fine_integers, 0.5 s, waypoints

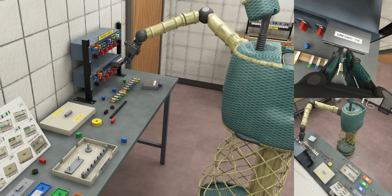R 945 -294 1056, 46 0 -89, 1 -100 0, 11. Base. Camera 83 1638 1851, 30 -83 -46, -93 -35 4
94490,-29390,105614,-30501,-194,-7521,1132,0,0,0

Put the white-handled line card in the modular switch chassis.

101388,-29331,105745,-30458,-235,-7703,0,9,0,1
